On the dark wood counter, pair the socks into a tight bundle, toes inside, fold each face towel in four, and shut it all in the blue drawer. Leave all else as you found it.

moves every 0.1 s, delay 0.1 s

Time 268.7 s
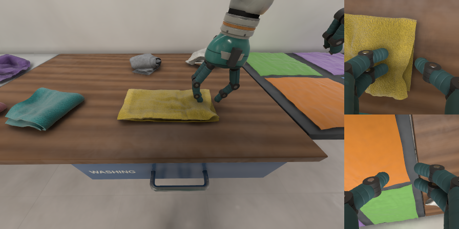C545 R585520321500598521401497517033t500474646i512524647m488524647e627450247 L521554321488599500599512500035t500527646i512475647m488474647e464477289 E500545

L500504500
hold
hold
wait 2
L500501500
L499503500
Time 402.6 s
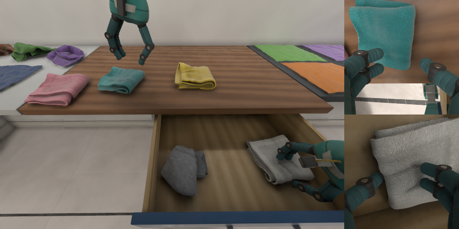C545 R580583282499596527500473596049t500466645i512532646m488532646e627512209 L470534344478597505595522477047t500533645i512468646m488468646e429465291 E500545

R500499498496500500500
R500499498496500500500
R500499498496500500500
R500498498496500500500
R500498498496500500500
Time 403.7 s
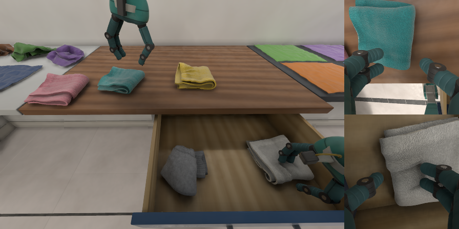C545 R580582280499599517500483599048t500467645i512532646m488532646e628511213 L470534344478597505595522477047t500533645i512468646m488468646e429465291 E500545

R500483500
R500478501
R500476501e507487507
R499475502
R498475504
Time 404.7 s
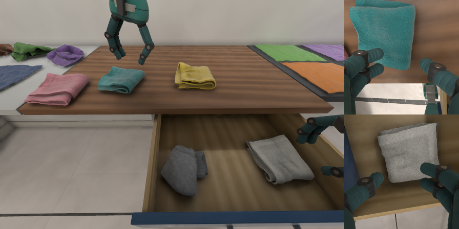C545 R579560282500599516500484599048t500467645i512532646m488532646e632502220 L470534344478597505595522477047t500533645i512468646m488468646e429465291 E500545

R499494502
R499497501
hold
hold
R499495502500498500500
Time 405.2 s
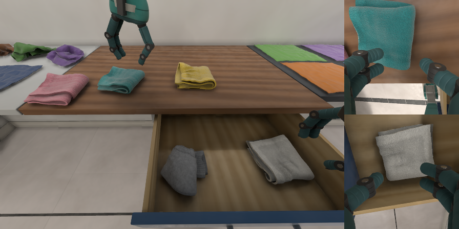C545 R579557284500599516500484599048t500467645i512532646m488532646e632502221 L470534344478597505595522477047t500533645i512468646m488468646e429465291 E500545

R496489505500496500500 L500501500
R493481508500493500500 L500502501
R491475511500490500500 L499503501
R489471514500487500500 L499503501
R487470517501485500500 L500503501
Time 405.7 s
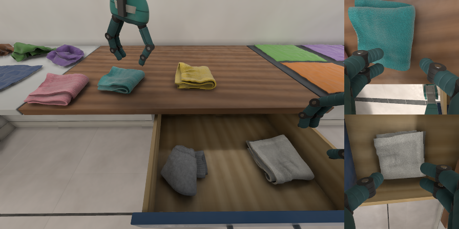C545 R576549287498599516490484598048t500467645i512532646m488532646e632499227 L470535344478597505595522477047t500533645i512468646m488468646e429466291 E500545

R486475519501485500500 L500503500
R485482520500485501500 L500503500
R485487521500484501500 L499503501
R484490522501484501500 L500503501
R484492522501485500500 L500503501
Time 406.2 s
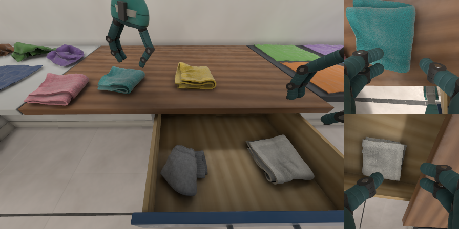C545 R568537297493599516462483591048t500467645i512532646m488532646e628496241 L470536344478597505595522477047t500533645i512468646m488468646e429466291 E500545

R484492524501485500500 L500503501
R484493524501484501500 L499503501
R484494524500484501500 L499503501
R484495526501485501500 L499503501
R484496526501485501500 L500503501
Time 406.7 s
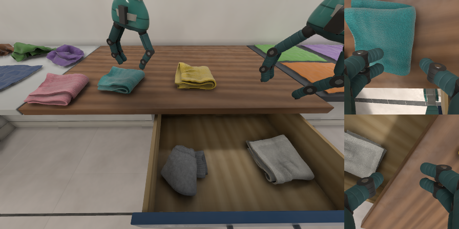C545 R559533310488598514437482576048t500467645i512532646m488532646e621495254 L470538345478597505595522477047t500533645i512468646m488468646e430467291 E500545

R484496526501484501500 L500504501
R484497526501484500500 L499504501
R484498527501485500500 L499504500
R484499527501485501500 L499504501
R485500528501484501500 L499504502
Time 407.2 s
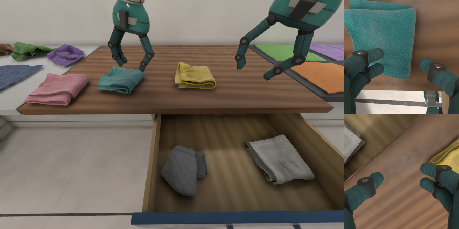C545 R550531324483598511418480554048t500467645i512532646m488532646e610493266 L469540345478597505595522477047t500533645i512468646m488468646e430468291 E500545

R484502530501484501500 L499504502
R483506531500485501500 L499505503
R482508533500485501500 L498505504
R483511533501484500500 L498505504
R485513531501484500500 L498505504
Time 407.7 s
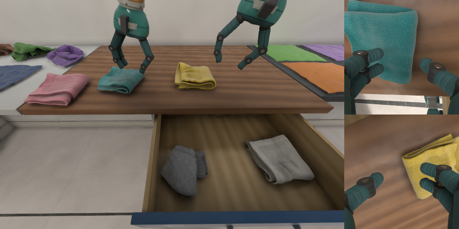C545 R540534343479598504406479525048t500467645i512532646m488532646e592490280 L468543347478597505595522477047t500533645i512468646m488468646e431470291 E500545

R488516527501485501500 L498507504
R491518522501486501500 L498508503
R495520516501490500500 L499511501
R497521511 L501513500
R499522507501499500500 L501514500
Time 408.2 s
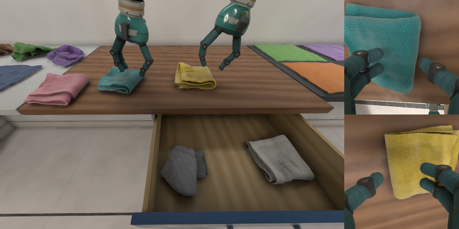C545 R535543354478598499402478502048t500467645i512532646m488532646e576488286 L468547348478597505595522477047t500533645i512468646m488468646e433473290 E500545

R500521504 L500514500
R500517502 L500511500
R500512501 L500508500
R500506501
hold
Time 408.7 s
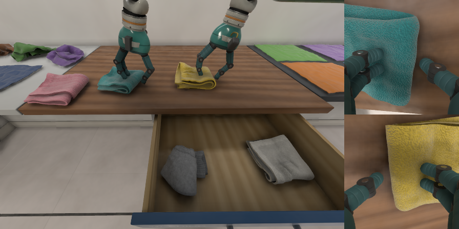C545 R535552356478597500403478501048t500467645i512532646m488532646e573490286 L468553349478597505595522477047t500533645i512469646m488468646e434476290 E500545

Ri500500501m500499500
R500500500i500499501
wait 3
R500501500 L499501500
L499502500
R500502500
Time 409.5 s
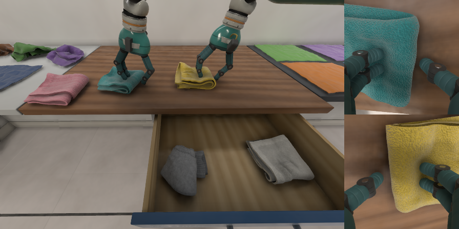C545 R535552356478597500403478501048t500467645i512531647m488532646e572490286 L468553348478597505595522477047t500533645i512469646m488468646e434476290 E500545

R499502500 L500502500
R499503500 L500502501
L500503501
hold
Ri500500499 Li500499501
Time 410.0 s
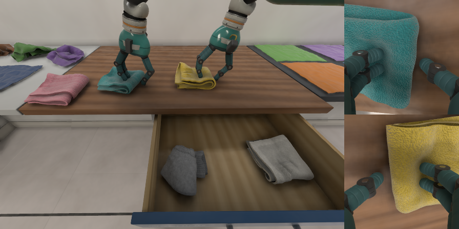C545 R534553356478598500402478501047t500467645i512532647m488532646e572490286 L468554349478597505595522477047t500532645i512468646m488468646e435477290 E500545

R499502500
Lt500501501
Rt500504500i500496500m500496500 Lt500497501i500504500m500504500
R498502500500500502500m500495500 L498501501500499502500t500496501i500506500
R497501500500500504500t500504500 L496501501501499503500t500495500m500505500
R497501501500500504500t500504500i500496500m500495500 L496501501501500504500t500495500i500506500m500505500
R497501501500500504500t500504500i500496500m500495500 L497500501501500504500t500495500i500506500m500505500
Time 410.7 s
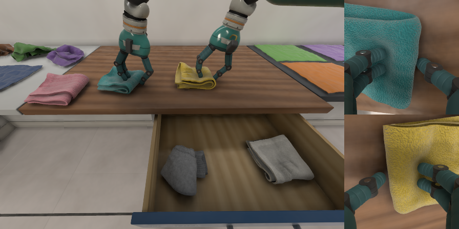C545 R534553356475597500403475501041t500470645i512528646m488528647e573490286 L467554349476597506594525477039t500528646i512472647m488472646e435476290 E500545

R497501500500500504500t500504500i500496500m500495500 L497500501501500504500t500495500i500506500m500505500
R497501500500500504500t500504500i500496500m500495500 L497501501501500504500t500495500i500506500m500504500
R497501500500500504500t500504500i500496500m500495500 L498501501501500504500t500495500i500506499m500504500
R497501500500500504500i500496500m500495500 L498501501501500504500t500495500i500506499m500504500
R497502500500500504500t500504500i500496500m500495500 L497501501501500503500t500495500i500506500m500504501
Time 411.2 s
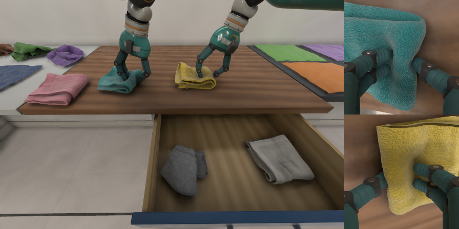C545 R532553356468595500405468501027t500477645i512522646m488521647e573492285 L465554349468594508592533478024t500521646i512480647m488478646e438476290 E500545

R497502500500500504500i500496501m500495500 L497501501501500503500t500495500m500504500
R497502500500500504500t500503501i500496501m500495500 L497502501501500504500t500495500i500505500m500505500
R497502500500500504500t500503501i500496501m500495500 L498502501500500504500t500495500i500506500m500505500
R497502500500500504500t500504501i500495500m500495500 L498502501500500504500t500494500i500506500m500505500
R497502500499500504500t500505500i500494500m500494500 L498502501501500503500t500494500i500507500m500505500
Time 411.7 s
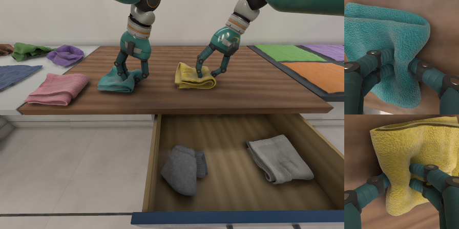C545 R531553356461592501408461501019t500481646i512517647m488516647e574493284 L464554350462592509589539478014t500516646i512485648m488483647e441477290 E500545

Rt500506500i500493500m500494500 Lt500496499i500507499m500506499
Rt500501499i500493499m500493499 Lt500499499i500508499m500507499
Ri500492499m500492499 Li500503498m500507499
R499502499t500501499i500491498m500496498 L499502500m500507499
Lm500507499
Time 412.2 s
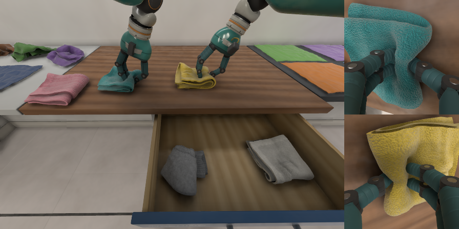C545 R530553356459591500409459501016t500480646i512513648m488514648e574493285 L463554350460591510589541479012t500516646i512487648m488486648e441477290 E500545

Rt500501499i500496498m500496498 Lt500495498i500505498m500504498
Rt500506498i500493497m500492498 Lt500490496i500509497m500508496
R501502500t500511496i500489495m500489496 Lt500486494i500513496m500511495
R501502500t500515494i500487494m500486495 L500501501t500485494i500513495m500512495
Rt500514495i500487495
L501501500
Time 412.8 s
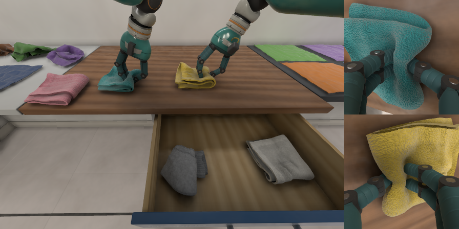C545 R530553356459591500409459501012t500481645i512510647m488511647e574493284 L463554350460591510589541479008t500513645i512488647m488487647e441476290 E500545

Rm500489496
R501501500 L501501500500500500500
R501497499500500500500 L501497499
R502492499500501501500 L502491499500501501500
R504484497500502502500 L502483498500501502500
R505477496500503503500 L503478497500502503500
R507473494501504503500 L505474496501503504500
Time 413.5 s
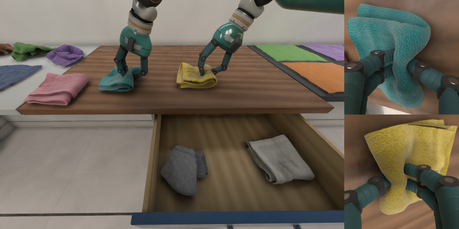C545 R531547355457590501410457503011t500481645i512509647m488509646e580493283 L464548349458590510588543478008t500513645i512488647m488488647e440472291 E500545

R509473491500506503500 L506473494501503504500
R512473488500510503500 L507473493501504503500
R515473485500514502500 L508475492500506501500
R518475481500515502500i500491496 L509478491500507501500
R520477478500515502500 L510479491500507501500
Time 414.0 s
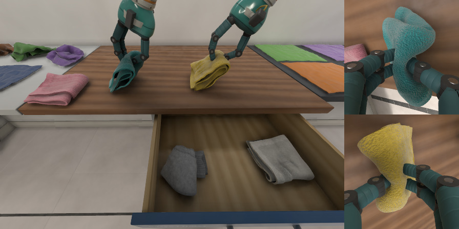C545 R537532350454588511414453519010t500481645i512508646m488509646e597495275 L467534346455588516583547471008t500513645i512488647m488488647e437463291 E500545

R522480477500515502500 L511482490499506501500
R522484477500516501500 L511485490500506501500
R521490477499516501500 L511489490500507500500
R520494476499515500500 L511492490499508500500
R521496476499515499500 L511493489499508500500
